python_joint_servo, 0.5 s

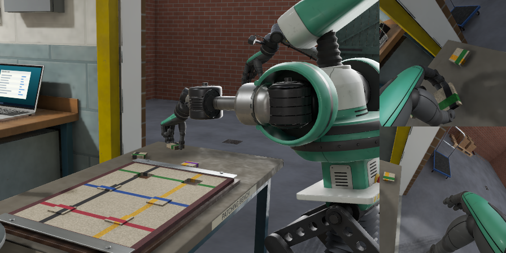R joints 108 73 -69 111 -110 93 -128, 522 -343 1076, 2 -1 -100, 95 -33 2, 96, tips 15 -12 123, 21 106 124, 4 106 125, -13 107 122, -28 104 102. L joints 95 -5 -91 42 60 -55 45, 699 -88 845, 2 0 -100, -98 19 -2, 47, tips 15 -13 125, 24 -76 126, 7 -75 126, -9 -40 64, -21 -39 58. Torso joints 189. Base. Camera -411 1124 1248, 64 -74 -20, -76 -65 2
right.servo_j([1.882, 1.277, -1.197, 1.939, -1.917, 1.628, -2.239])
right.gripper.move(0.096)
right.move_thumb(0.015, -0.012, 0.123)
right.move_index(0.021, 0.106, 0.124)
right.move_middle(0.004, 0.106, 0.125)
right.move_ring(-0.013, 0.107, 0.122)
right.move_little(-0.028, 0.104, 0.102)
left.servo_j([1.659, -0.086, -1.596, 0.732, 1.056, -0.968, 0.794])
left.gripper.move(0.047)
left.move_thumb(0.015, -0.013, 0.125)
left.move_index(0.024, -0.076, 0.126)
left.move_middle(0.007, -0.075, 0.126)
left.move_ring(-0.009, -0.040, 0.064)
left.move_little(-0.021, -0.039, 0.058)
torso.move(0.189)
base.move(0.000, 0.000, 0.000)

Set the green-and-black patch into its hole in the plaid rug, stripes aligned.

right.servo_j([1.881, 1.277, -1.197, 1.939, -1.917, 1.627, -2.238])
left.servo_j([1.669, -0.072, -1.609, 0.760, 1.058, -0.980, 0.822])
left.gripper.move(0.045)
left.move_thumb(0.015, -0.015, 0.125)
left.move_index(0.024, -0.075, 0.126)
left.move_middle(0.007, -0.073, 0.125)
left.move_ring(-0.010, -0.040, 0.064)
left.move_little(-0.021, -0.039, 0.059)
